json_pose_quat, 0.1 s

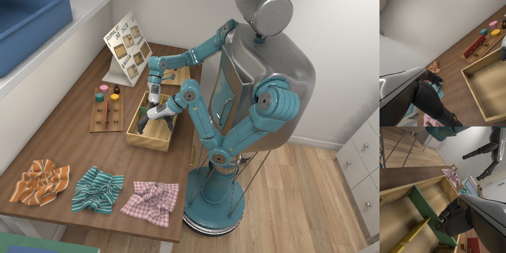R 405 -141 69, 13 -5 -99, 11 99 -4, 0, tips 14 39 124, 20 54 125, 3 51 124. L 401 92 179, -1 0 -100, -100 0 1, 96, tips 15 12 123, 21 -106 124, 4 -106 125. Base. Camera 465 742 853, -20 -69 -70, -98 15 14
{"right": {"position": [0.405, -0.141, 0.069], "rotation": [0.066, 0.055, 0.996, -0.023], "gripper": 0.000, "thumb": [0.014, 0.039, 0.124], "index": [0.020, 0.054, 0.125], "middle": [0.003, 0.051, 0.124]}, "left": {"position": [0.401, 0.092, 0.179], "rotation": [0.004, 0.707, -0.707, -0.006], "gripper": 0.096, "thumb": [0.015, 0.012, 0.123], "index": [0.021, -0.106, 0.124], "middle": [0.004, -0.106, 0.125]}, "base": [0.000, 0.000, 0.000]}

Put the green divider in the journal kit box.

{"right": {"position": [0.405, -0.141, 0.065], "rotation": [0.063, 0.056, 0.996, -0.020], "thumb": [0.011, 0.057, 0.117], "index": [0.020, 0.045, 0.122], "middle": [0.005, 0.042, 0.119]}, "left": {"position": [0.400, 0.092, 0.179]}}
